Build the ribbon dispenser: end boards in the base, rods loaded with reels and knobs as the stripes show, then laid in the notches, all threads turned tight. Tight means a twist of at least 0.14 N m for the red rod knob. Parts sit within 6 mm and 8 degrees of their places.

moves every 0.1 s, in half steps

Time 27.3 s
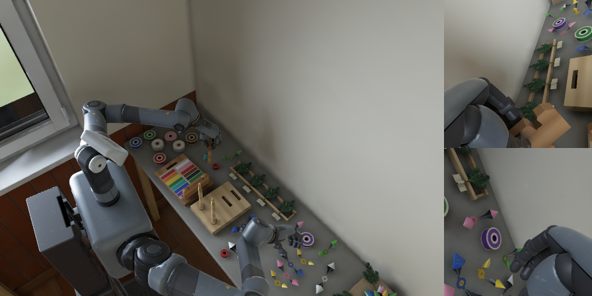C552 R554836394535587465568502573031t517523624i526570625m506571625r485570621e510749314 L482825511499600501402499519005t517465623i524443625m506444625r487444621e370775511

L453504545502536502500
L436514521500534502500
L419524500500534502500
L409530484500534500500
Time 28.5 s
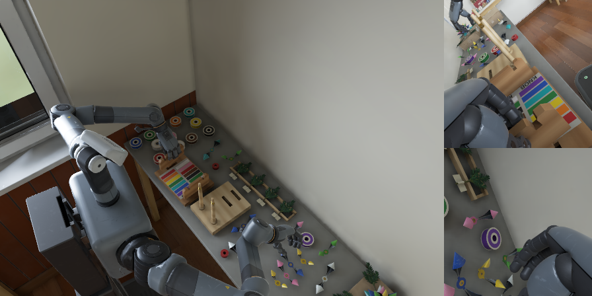C552 R554836394535587465568502573031t517523624i526570625m506571625r485570621e510749314 L436845510499600503434497575005t517465623i524443625m506444624r487444620e344768499

L494506497
hold
hold
hold
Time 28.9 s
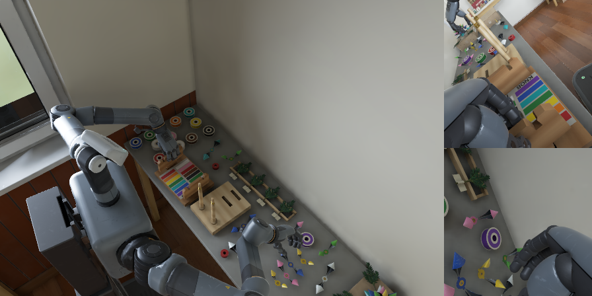C552 R554836394535587465569502573031t517523624i526570625m506571625r485570621e510749314 L435845510498600503435497576005t517465623i524443625m506444624r487444620e344769499

L500500500498502500500
L500500502496504497500
L500500502496506497500
L498500500498506498500
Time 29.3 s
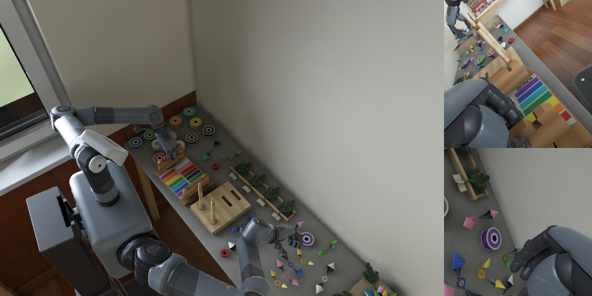C552 R554836394535587465568502573031t517523624i526570625m506571625r485570621e510749314 L435846510500600501437499578005t517465623i524443625m506444624r487444620e345770499

L498500500496504497500
L498500502496504497500
L500502502
L500504500
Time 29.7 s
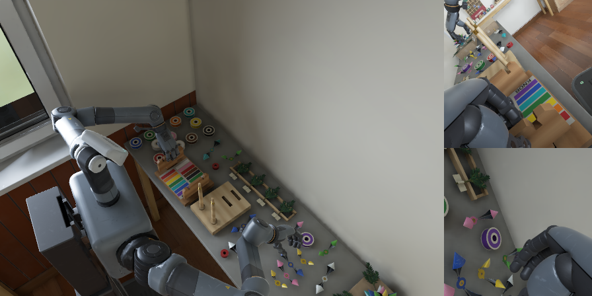C552 R554836394535587465568502573031t517523624i526570625m506571625r485570621e510749314 L435846510501600499439502579005t517465623i524443625m506444624r487444620e345771499

L500506500
L500508500
L498510500
L500510500
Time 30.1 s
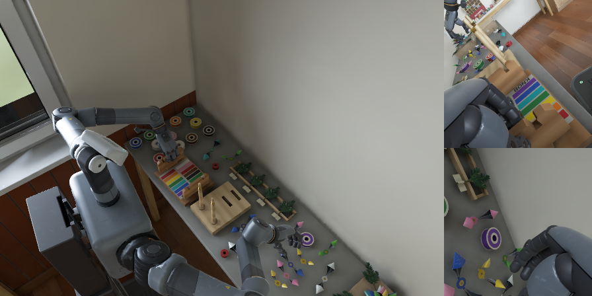C552 R554836394535587465568502573031t517523624i526570625m506571625r485570621e510749314 L434848510501600499439502579005t517465623i524443625m506444624r487444620e345772499

L500508500
L500508500
L500510498
L500508500
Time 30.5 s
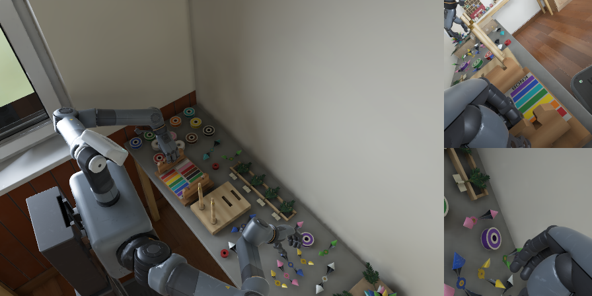C552 R554836394535587465568502573031t517523624i526570625m506571625r485570621e510749314 L435850510501600499439501579005t517465623i524443625m506444624r487444620e346773499

L500508500
L500508500t504464482i498525487m500514492r500503499
L500506500
L500504500
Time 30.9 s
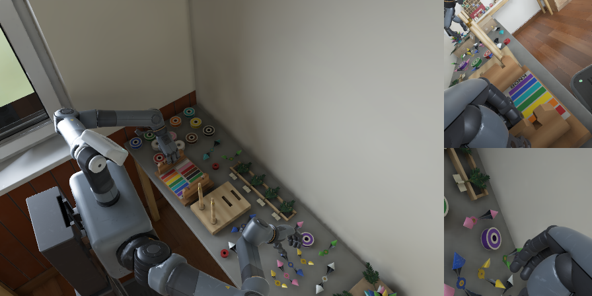C552 R554836394535587465568502573031t517523624i526570625m506571625r485570621e510749314 L435852510501600499439502579005t517465623i524443625m506444624r487444621e346774499

hold
L500504500
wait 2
L500502500t502480493i499513495m500507497r500502499
Lt501500500i500501500m500501500r500501500
L500500500t500501500i500499500m500499500r500499500
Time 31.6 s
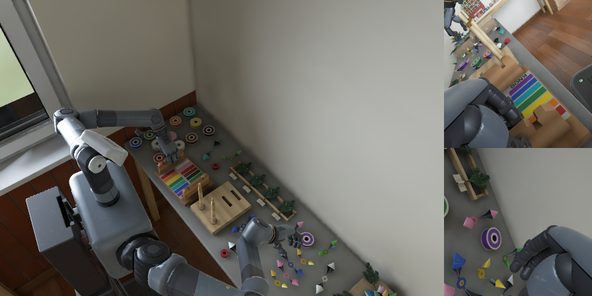C552 R554836394535587465568502573031t517523624i526570625m506571625r485570621e510749314 L435852510501600499439501579007t517467624i524443625m506443624r487444621e346774499

L500496500t500501500i500498500m500498500r500498500
L500476500t500501499i500498499m500498499r500497500
L500450500t500501500i500498500m500497500r500497500
L507434497498498500500t500507500i501492500m500492500r499491500e490468500
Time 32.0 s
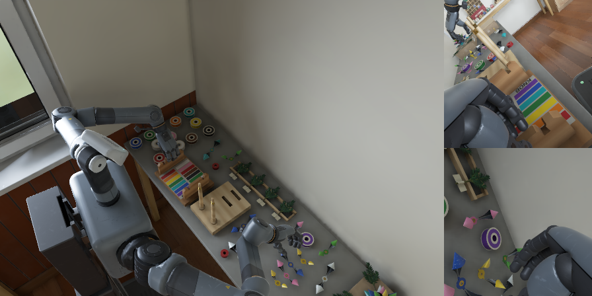C552 R554836394535587465569502573031t517523624i526570625m506571625r485570621e510749314 L435844510501600499439502579013t517469623i525440625m506440624r486441621e345771499

L517430495498492502500t499509500i501489500m500489500r499490500
L536444489496484501500m500491500r499490500
L553464486494476501500t500503500
L565480486491470503500i500499500
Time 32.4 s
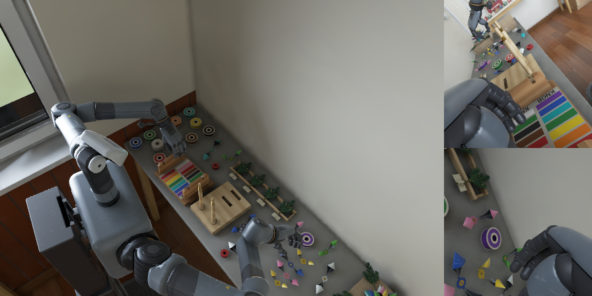C552 R554836394535587465568502573031t517523624i526570625m506571625r485570621e510749314 L444834507500600495428503569031t517477623i526429624m506430624r485430621e346767501

L573488483491468503500
L576490481491466503500e537490526
L578492482492464501500e540488526
L578494482492464501500e537500522
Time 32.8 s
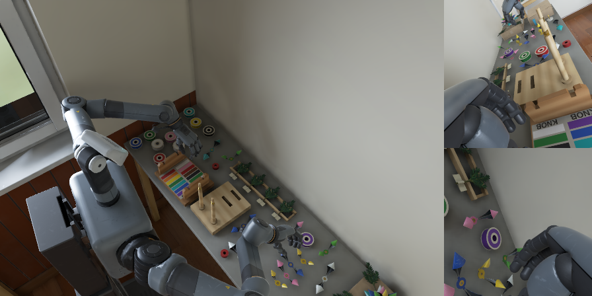C552 R554836394535587465568502573031t517523624i526570625m506571625r485570621e510749314 L460832503500599489412505548031t517477624i526430624m506430624r485429621e355765506

L576492481492464501500e541508520
L576494481492466501500e540516518
L576496481492466501500e542532515
L576496479492464501500
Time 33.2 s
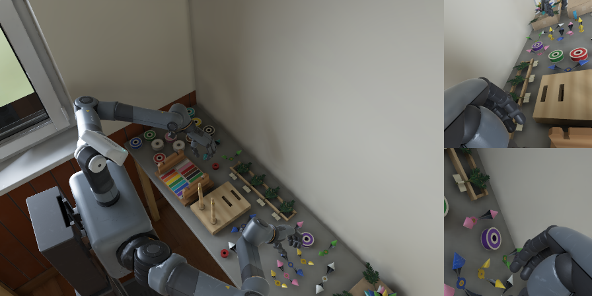C552 R554836394535587465568502573031t517523624i526570625m506571625r485570621e510749314 L477830498501598482403506523031t517477624i526430624m506430624r485429621e364769510

L576498479492464501500
L576500481492466501500
L572500481492466501500
L561502483494472501500
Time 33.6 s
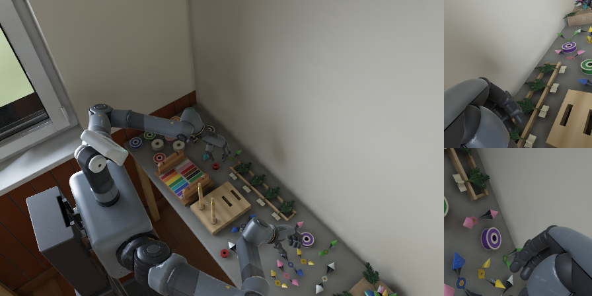C552 R554836394535587465568502573031t517523624i526570625m506571625r485570621e510749314 L493830494505597476400504498031t517477624i526430624m506430624r485429621e375780511

L547502487496478501500
L526500492498488500500
hold
hold
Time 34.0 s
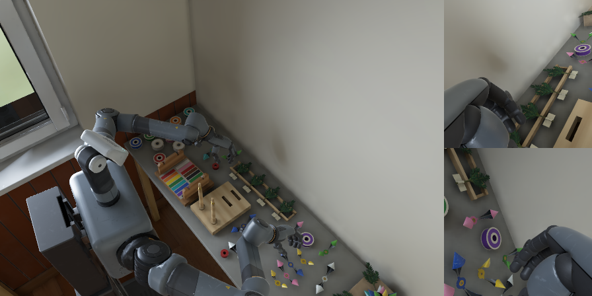C552 R554836394535587465568502573031t517523624i526570625m506571625r485570621e510749314 L498830492506597475401504490031t517477624i526430624m506430624r485429621e380785510

hold
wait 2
Lt500504501i501495502m500503498r500501500
Lt499515502i501483503m500516487r501511495
Lt499527500i502475501m500526468r502528476
